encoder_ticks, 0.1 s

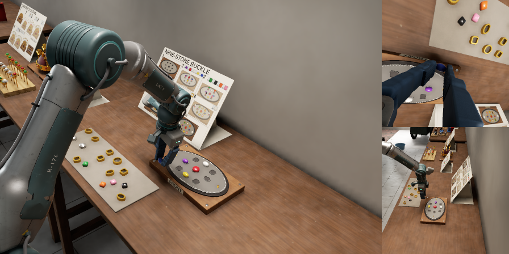R joints -6 35 96 16 46 9, 613 108 95, 5 20 -98, 23 95 21, 21. Torso joints 158. Base. Camera -77 -452 785, 71 46 -54, 58 -81 7
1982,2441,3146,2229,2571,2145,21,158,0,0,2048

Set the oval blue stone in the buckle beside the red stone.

2044,2487,3064,2223,2635,2022,15,158,0,0,2048
